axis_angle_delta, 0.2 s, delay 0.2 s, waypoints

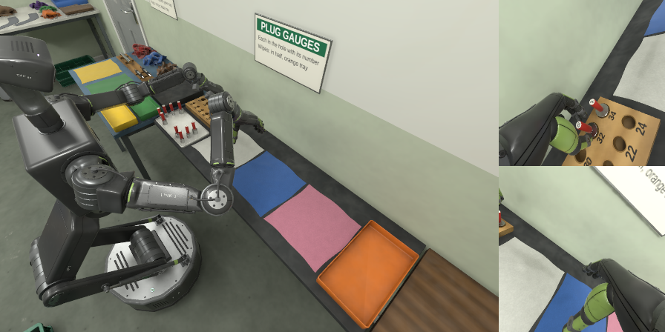R 555 -213 178, 0 0 -100, 100 0 0, 96, tips 15 -12 123, 21 106 124, 4 106 125, -13 107 122, -28 104 102. L 668 160 68, 2 -1 -100, -87 49 -3, 27, tips 15 -26 125, 24 -68 125, 6 -68 125, -10 -41 64, -22 -39 59. Base. Camera 123 -766 794, 41 51 -75, 77 -64 -1

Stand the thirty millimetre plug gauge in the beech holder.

right position: 0.0 0.0 0.0; rotation: -0.29 -0.96 -0.07 0.1
left position: 0.0 0.0 0.4; rotation: 0.49 0.86 -0.14 0.1; gripper: 2.7; thumb: 0.0 0.0 0.0; index: 0.0 -0.1 0.0; middle: 0.0 0.0 0.0; ring: 0.0 0.1 0.2; little: 0.0 0.0 0.0
base: 0.1 -0.1 0.0
